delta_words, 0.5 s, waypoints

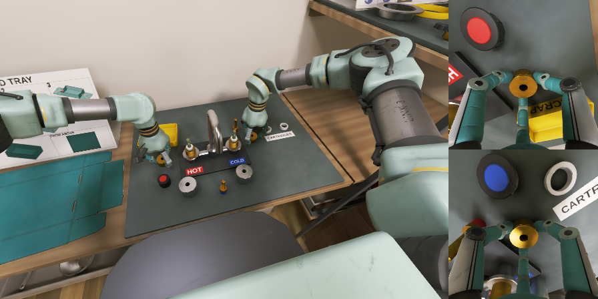R 113 533 501, -1 100 0, 57 0 -82, 38, tips 0 -26 146, 24 14 146, -23 14 146. L -228 531 383, 0 100 0, -97 0 -25, 38, tips 0 27 146, 23 -14 146, -23 -14 146. Base. Head -14 51. Camera 1442, 0 78 63, 100 0 0

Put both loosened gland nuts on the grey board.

R up 1 open 10t500495501i505503501m495502501 L up 1 open 13t500508501i507496501m494496501 B500500500 E501500
